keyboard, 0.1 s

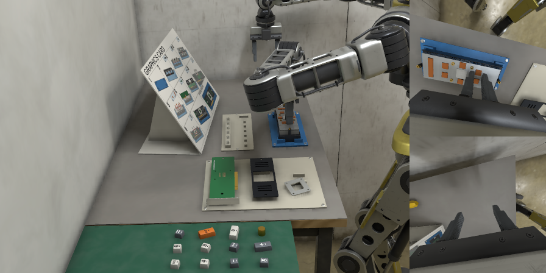R 184 602 1760, 0 100 0, 100 0 -4, 67. L 211 665 1367, 1 100 0, -5 0 -100, 17. Base. Camera 722, -3 46 89, 100 7 0

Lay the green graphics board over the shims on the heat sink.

L> a2 r6 x1
